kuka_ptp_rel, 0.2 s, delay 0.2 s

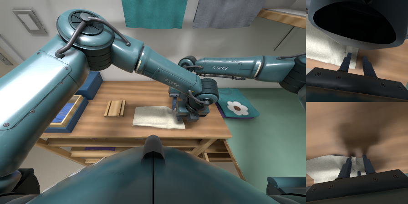R joints 94 33 -104 95 -75 82 59, 435 -126 24, -22 4 -98, 0 -100 -4, 34. L joints 107 -16 -113 87 -83 68 -79, 368 -142 24, 21 3 -98, 0 -100 -3, 34. Torso joints 319. Base. Head 0 48. Camera 108 0 426, 67 0 -74, 0 -100 0

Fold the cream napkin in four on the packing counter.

R: PTP_REL {A1 0.00, A2 1.26, A3 0.07, A4 2.26, A5 -0.18, A6 -0.58, A7 0.90}
R: GRIP(39.2)
L: PTP_REL {A1 0.44, A2 0.31, A3 0.10, A4 1.88, A5 -0.30, A6 -0.18, A7 1.52}
L: GRIP(39.7)
